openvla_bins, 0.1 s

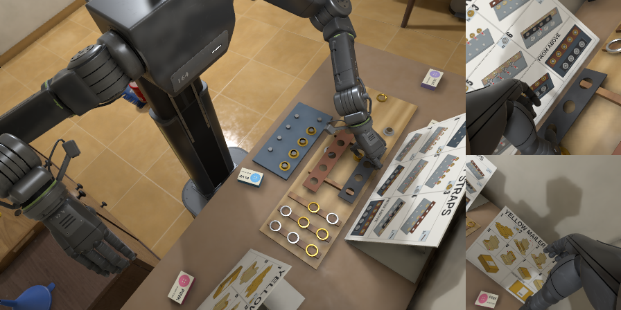R -209 146 541, 17 51 84, 72 52 -46, 81, tips 13 -10 103, 18 89 104, 3 90 105, -11 90 102, -24 88 86. L 383 18 911, 17 51 84, -58 -64 50, 26, tips 14 -13 90, 13 -67 91, 5 -37 62, -8 -33 55, -18 -33 50. Base. Camera 1690, -17 -51 -84

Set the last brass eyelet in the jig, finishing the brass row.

128 128 128 128 128 128 255 128 128 128 128 128 128 128 128 128 128 128 128 128 128 128 128 126 133 133 140 147 64 128 128 128 128 129 128 128 128 128 128 128 128 128 128 128 128 128 128
